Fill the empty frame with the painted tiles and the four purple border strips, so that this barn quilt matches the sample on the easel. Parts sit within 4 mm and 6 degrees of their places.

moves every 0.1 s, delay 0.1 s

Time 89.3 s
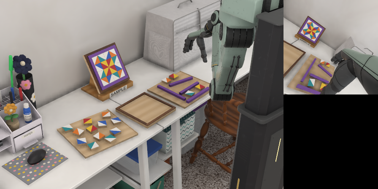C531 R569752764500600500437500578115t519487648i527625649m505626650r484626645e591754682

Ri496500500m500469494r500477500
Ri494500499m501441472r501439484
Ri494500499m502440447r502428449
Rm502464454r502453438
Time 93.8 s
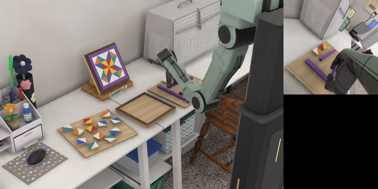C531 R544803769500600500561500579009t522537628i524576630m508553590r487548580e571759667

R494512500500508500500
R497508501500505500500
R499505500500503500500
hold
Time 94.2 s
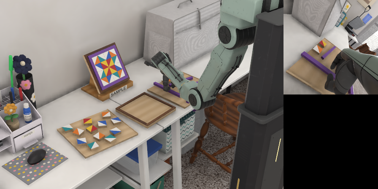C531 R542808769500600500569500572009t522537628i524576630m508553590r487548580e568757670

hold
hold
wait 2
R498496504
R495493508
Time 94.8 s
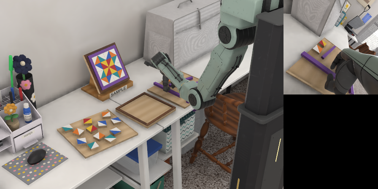C531 R541807769500600500570500572009t522537628i524576630m508553590r487548580e567757671

R491495514
R488500519
R490503516
R494506509
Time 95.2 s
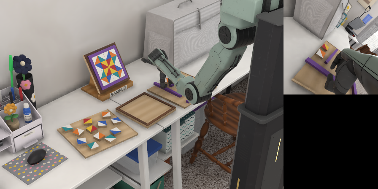C531 R537807776500600500570500572009t522537628i524576630m508553590r487548580e563753678

R497504504
hold
hold
hold
hold
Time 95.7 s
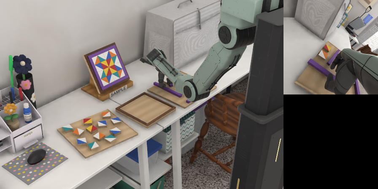C531 R536808777500600500570500572009t522537628i524576630m508553590r487548580e562752679

R500504500
R501507500
R500508500
R500507500
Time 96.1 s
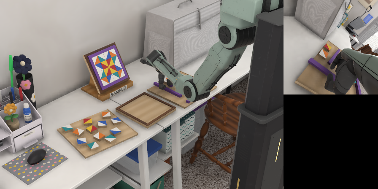C531 R536810777500600500570500572009t522537628i524576630m508553590r487548580e563752679

R500505500
hold
hold
R500499500
hold
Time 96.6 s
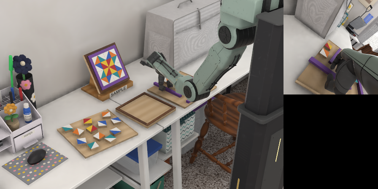C531 R536811777500600500570500572009t522537628i524576630m508553590r487548580e563752679

hold
Rt500503500i500497500
Rt500504500i500495500
hold
Rt500502500i500495500
Ri500495500
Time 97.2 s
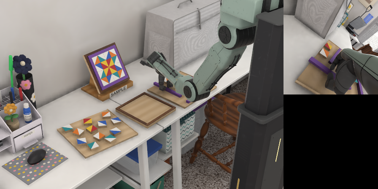C531 R536811777500600500570500572003t522540628i524572631m508553590r487548580e563752679

Rt500502500i500495500
Rt500499500i500499499
Rt501502498i501497497m500500497r500500497
R500498500m500500496r500500496
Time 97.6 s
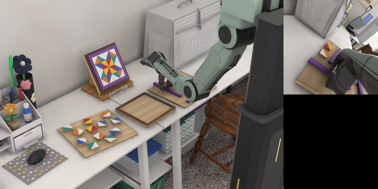C531 R536811777500600500570500572002t522540629i524569631m508553590r487548580e563752679

R500491500t501504499i501496499
R500483499m500500496r500500496
R499476497500498500500t500503500i500498500m500500496
R499478495500497500500t499501501i499500501m500500505r500500504
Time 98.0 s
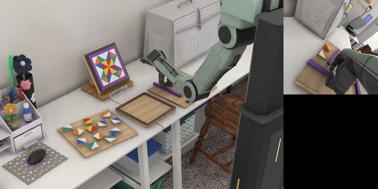C531 R536806777500600500570500572000t523543627i525565629m508553584r487549574e563752678

Rt499503501i500498501
R500499499499499500500t499504501i500498501
Rt500504501
Rt500504500
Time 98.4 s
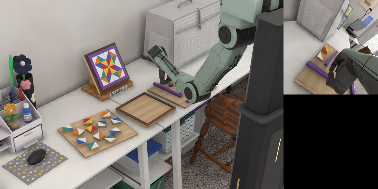C531 R536802776500600500568500574000t522546628i525564630m508552589r487548579e563753677

Rt500501499i500498499m500500499
Rt501501499i501497499m500500497r500500498
Rt501501499m500499496r500500496
Rm500500496
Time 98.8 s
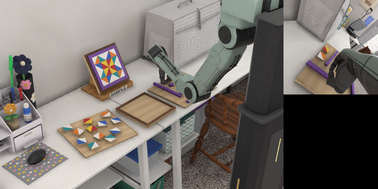C531 R536802776500600500567500574000t522547629i526563631m508552587r487549577e563753677

Rt500502499i500498499m500500496r500500497
Rr500501498
R500502500t500498499i499502499m500500501r499500500
R500505501t500493500i499509500m500500503r500500504
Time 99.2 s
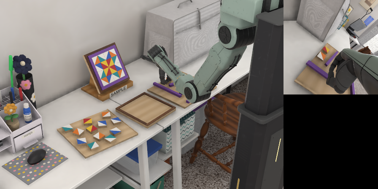C531 R536802776500600500567500574000t522547629i525563631m508552583r487549574e563753677

R500509502500501500500t500490501i498512500r500499505
R499512502t500492501m500500503r500500504
R499511501500501500500m500500503
R500507501
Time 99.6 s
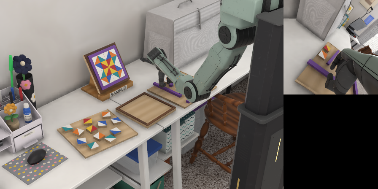C531 R536806776500600500568500573007t522538629i524575630m508552587r487548579e563752678

R500504501m500500502
hold
hold
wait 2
R500504500
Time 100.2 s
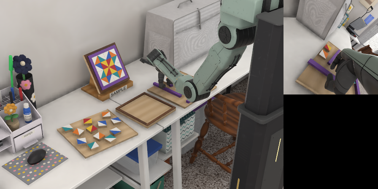C531 R536808777500600500569500573008t522537629i524575630m508552590r486549580e563752678

R500508500
R500509500
R500507500
R500504500
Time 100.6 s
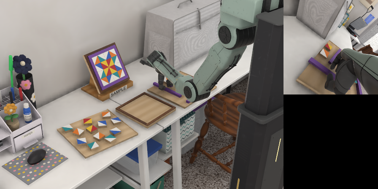C531 R536811777500600500569500573008t522537629i524575630m508552590r486549580e563752678

hold
R500500500
hold
Rt500502499i500498500
Rt500505499i501495500
hold
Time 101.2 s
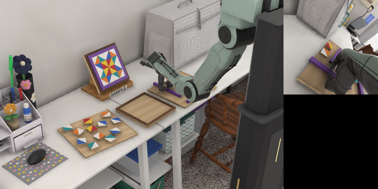C531 R536812777500600500569500573006t522538629i524574631m508552590r486549580e563752678

Rt500503500i501495500
Rt500502500i500495500
Rt500499499i500498499m500500499
Rt501502498i501497497m500500497r500500497
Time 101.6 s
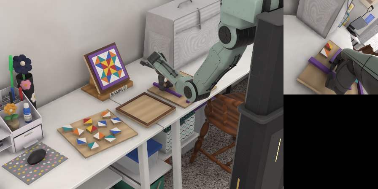C531 R536812777500600500569500573002t522541629i524570632m508552590r486549580e563752678

Ri501497497m500499496
R500499500t501505498i501496498m500500496r500500496
R500493500m500500496r500500497
R500486500t500505498m500500496r500500497
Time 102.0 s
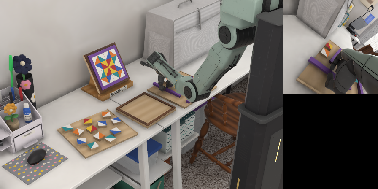C531 R536811777500600500569500573002t523540628i525570630m508552585r487549575e563752678

R500479498500499500500m500500496r500500497
R499474495500497500500m500500496r500501497
R497476487500491499500
R495481478500485499500m500500496r500501497
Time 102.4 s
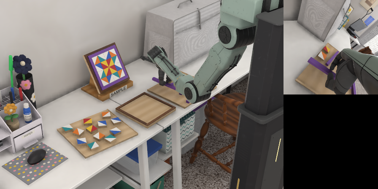C531 R535800774500600500563500577002t522540628i525570630m508552580r486550572e564754675

R493488468500478500500
R492493461500472500500m500501498r500501497
R491497456500468500500
R490500454499466500500m500502499r500501498
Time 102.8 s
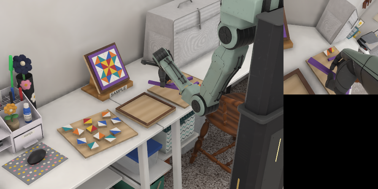C531 R532796760500600501534499594002t522540628i525570630m508553577r486551569e570760663

R490501453499466500500
R490501454500466501500
R490504453499466501500
R490506453499467500500
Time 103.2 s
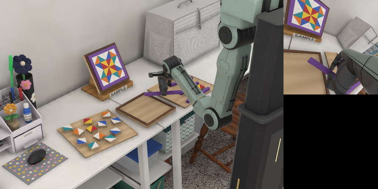C531 R528797737501600501477499597003t522540628i525570630m508554576r486551567e585766641

R490509455499468500500
R491512459499469501500
R493514466499475501500
R494513474499481501500
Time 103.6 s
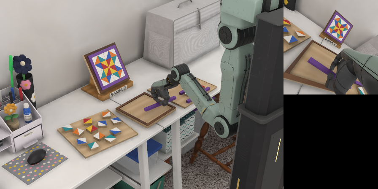C531 R524800721501600501440499580003t522540628i525570630m508554576r486551567e591766631

R496510484499488501500
R499508493499495501500
R500505498499498500500
hold
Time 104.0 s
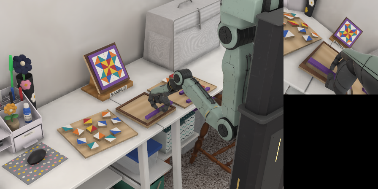C531 R523805715500600501428500570003t522540628i525570630m508554576r486551567e594765627

hold
hold
hold
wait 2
R499501500500501500500
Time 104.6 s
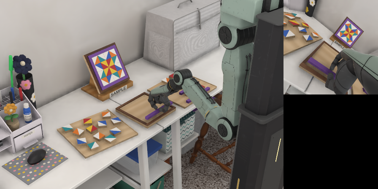C531 R523805715500600500428500570003t522540628i525570630m508554576r486551567e594765627

R500503500
R500504499501501499500
R500505499
R500506500501500499500
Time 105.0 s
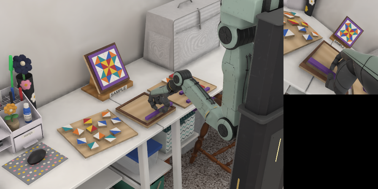C531 R523806715501600501429500570003t522540628i525570630m508554576r486551567e594765627

R500506500501500499500
R500505500501500499500
R500504500
R500503500
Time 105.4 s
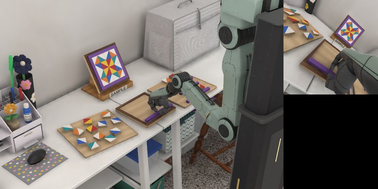C531 R523808715502600502429500571003t522540628i525570630m508554576r486551567e595765626

R499501499
R498500498
R498500498
R499501499499500501500
